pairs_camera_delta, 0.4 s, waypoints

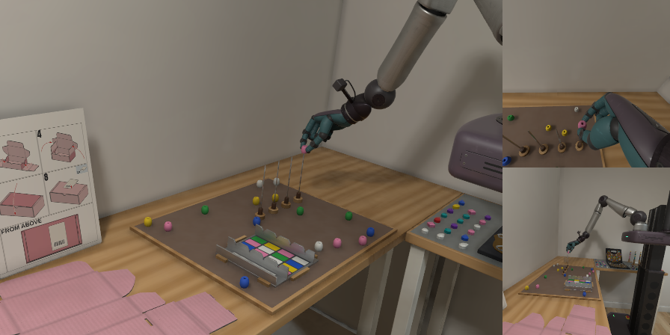R 151 -56 1381, -53 84 8, -43 -36 83, 3, tips 16 35 124, 17 62 125, 6 45 63, -10 43 56, -22 42 51. Base. Camera 593, 9 -93 -35

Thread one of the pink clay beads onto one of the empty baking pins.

position x=-4 y=+42 z=+15 grip=-3 thumb thumb_x=+2 thumb_y=+14 thumb_z=-5 index index_x=+2 index_y=-13 index_z=-4 middle middle_x=+0 middle_y=+0 middle_z=+0 ring ring_x=+0 ring_y=+0 ring_z=+0 little little_x=+0 little_y=+0 little_z=+0 | base forward=+0 left=+0 turn_left=+0.0
